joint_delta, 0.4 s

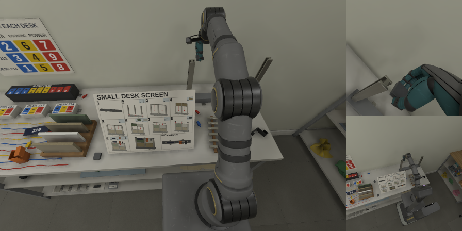R joints -5 30 -10 60 3 55 -4, 630 -6 305, -3 -7 -100, 100 0 -3, 27, tips 13 19 105, 18 58 105, 3 59 105. Torso joints 581. Base. Camera 13 154 694, 59 -4 -81, -6 -100 0

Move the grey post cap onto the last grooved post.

R446628480285443660552485t501509498i500495499m500497499 B500500500
